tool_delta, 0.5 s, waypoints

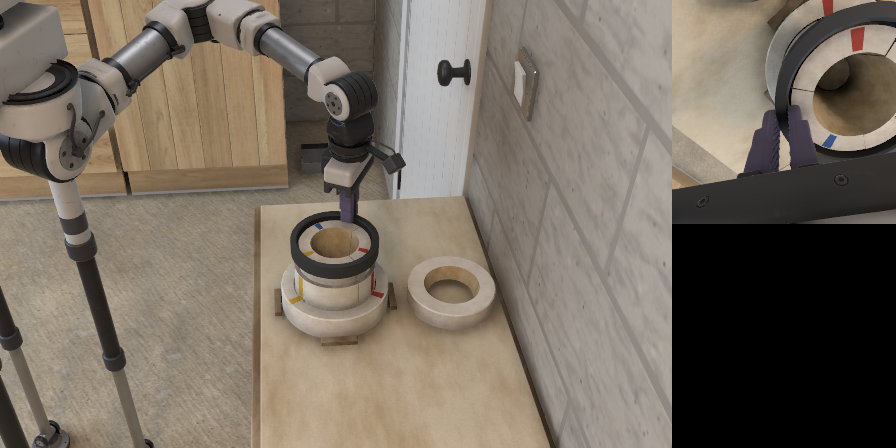R 20 807 1047, 0 100 1, -37 1 -93, 10. Base. Camera 971, 0 62 78, 100 0 0

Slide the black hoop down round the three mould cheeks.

R500500501500500500524
